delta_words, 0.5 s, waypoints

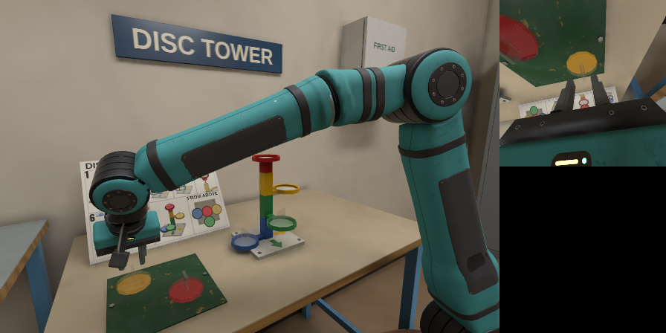R -265 290 475, -23 88 41, -86 0 -50, 30. Camera 369, 0 18 98, 100 2 0

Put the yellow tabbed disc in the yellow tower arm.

R left 10 down 36 away 16
